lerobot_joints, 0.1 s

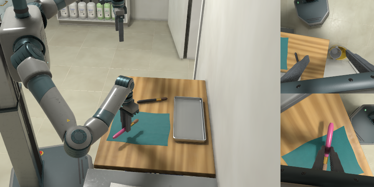R joints 38 58 -44 124 69 -103 17, 467 -347 57, 0 0 -100, -59 80 0, 17. L joints 100 40 -82 115 -77 100 -104, 526 177 299, 0 0 -100, 0 100 0, 128. Torso joints 767. Camera 300 -1479 1128, 16 78 -60, 98 -21 0
{"right_j1.pos": 38.2, "right_j2.pos": 58.2, "right_j3.pos": -43.8, "right_j4.pos": 124.3, "right_j5.pos": 68.6, "right_j6.pos": -102.8, "right_j7.pos": 16.6, "right_grip.pos": 13, "left_j1.pos": 99.7, "left_j2.pos": 40.2, "left_j3.pos": -81.9, "left_j4.pos": 115.0, "left_j5.pos": -77.5, "left_j6.pos": 99.6, "left_j7.pos": -103.6, "left_grip.pos": 100, "t1.pos": 766.9}

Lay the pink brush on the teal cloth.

{"right_j1.pos": 45.3, "right_j2.pos": 54.4, "right_j3.pos": -51.9, "right_j4.pos": 124.3, "right_j5.pos": 69.1, "right_j6.pos": -102.4, "right_j7.pos": 2.6, "right_grip.pos": 0, "left_j1.pos": 99.8, "left_j2.pos": 40.3, "left_j3.pos": -81.8, "left_j4.pos": 114.9, "left_j5.pos": -77.0, "left_j6.pos": 99.9, "left_j7.pos": -103.7, "left_grip.pos": 100, "t1.pos": 766.0}
